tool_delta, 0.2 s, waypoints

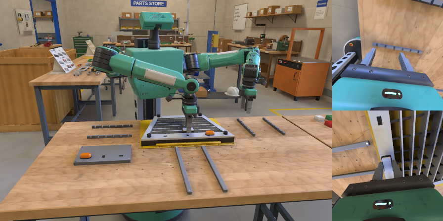R 106 439 966, 0 100 0, -10 0 99, 27. L 444 421 1199, 0 100 0, 10 0 -100, 70. Base. Camera 509, 0 34 94, 100 -1 0

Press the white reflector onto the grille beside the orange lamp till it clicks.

R499500500500500500487 L499500500 B500500500
